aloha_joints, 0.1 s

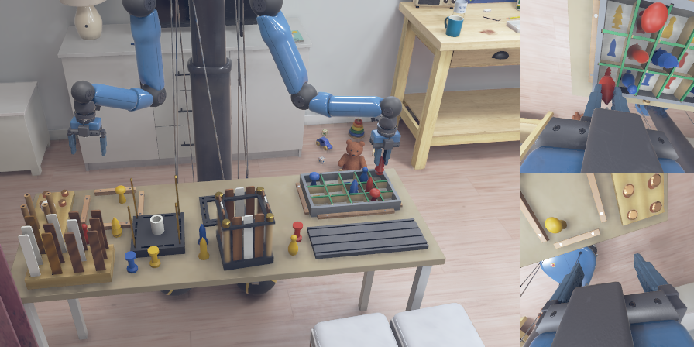R joints 40 -8 128 0 -114 -40, 312 -410 162, 8 -7 -99, 0 -100 7, 94. L joints 62 21 83 0 -104 -57, 306 638 109, 0 0 -100, 9 -100 0, 22. Torso joints 736. Base. Camera 1901 137 1226, -81 3 -59, 3 100 1
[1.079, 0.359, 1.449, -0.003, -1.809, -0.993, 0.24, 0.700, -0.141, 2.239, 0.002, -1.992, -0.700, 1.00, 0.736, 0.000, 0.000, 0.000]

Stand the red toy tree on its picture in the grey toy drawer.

[1.079, 0.357, 1.445, -0.002, -1.802, -0.992, 0.00, 0.700, -0.141, 2.239, 0.002, -1.992, -0.700, 1.00, 0.736, 0.000, 0.000, 0.000]
